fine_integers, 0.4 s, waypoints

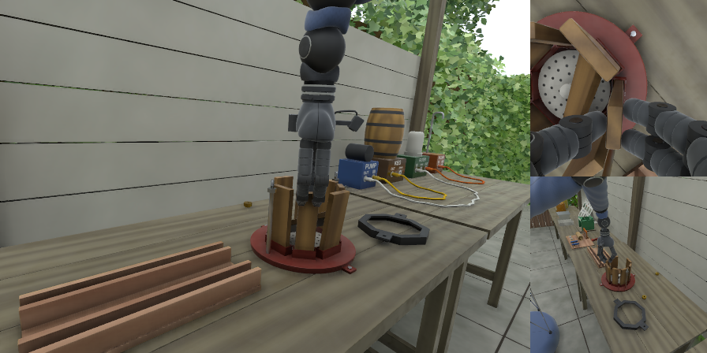R 472 -583 156, 1 -10 -100, -20 98 -9, 12, tips 0 -21 177, 15 13 178, -15 13 178. Base. Camera 409 -43 297, 27 -94 -20, -96 -29 6
47247,-58316,15581,3081,-31198,1498,1161,0,-2124,17666,1517,1271,17830,-1517,1302,17848,0,0,0

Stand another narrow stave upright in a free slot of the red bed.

47463,-57691,19045,3178,-31259,1407,0,0,526,16400,1517,-624,16909,-1517,-643,16924,-5,-9,-5
